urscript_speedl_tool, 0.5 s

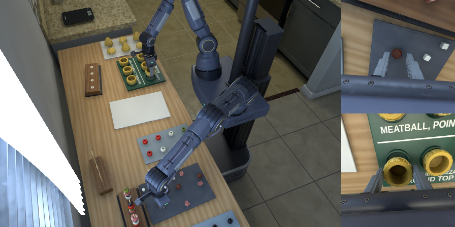R -127 1115 1229, 0 100 0, -36 0 93, 56. L -52 1142 438, 0 100 0, -53 0 85, 33. Base. Camera 1191, 0 78 63, 100 0 0

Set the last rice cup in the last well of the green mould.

speedl(in_tool([0.000, -0.003, 0.021, 0.00, 0.00, 0.00]), a=5) # right
rq_move(130) # right
speedl(in_tool([-0.004, -0.005, 0.010, 0.00, 0.00, 0.00]), a=5) # left
rq_move(178) # left
set_base([0.000, 0.000, 0.000])
